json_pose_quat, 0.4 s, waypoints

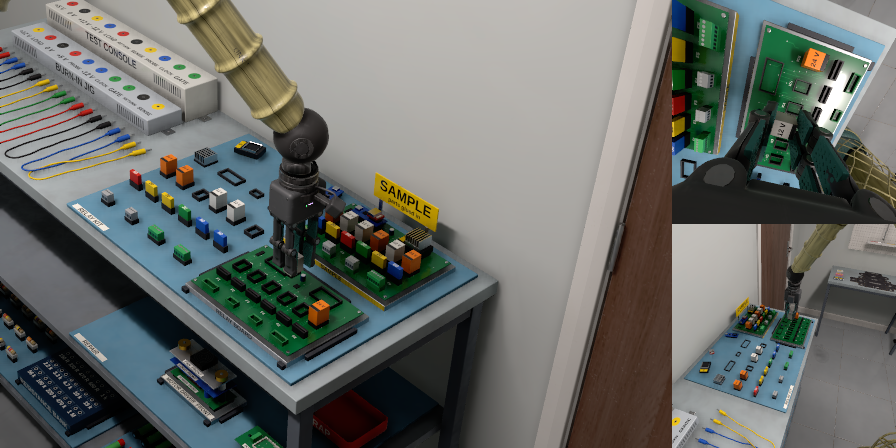R 677 -577 109, -1 1 -100, -100 5 1, 27. Base. Camera -365 -1565 1147, 63 54 -56, 68 -73 6
{"arm": {"position": [0.677, -0.577, 0.109], "rotation": [0.001, 0.688, -0.726, -0.005], "gripper": 0.027}, "base": [0.000, 0.000, 0.000]}

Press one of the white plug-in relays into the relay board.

{"arm": {"position": [0.656, -0.621, 0.092], "rotation": [0.004, 0.688, -0.726, 0.000], "gripper": 0.000}}
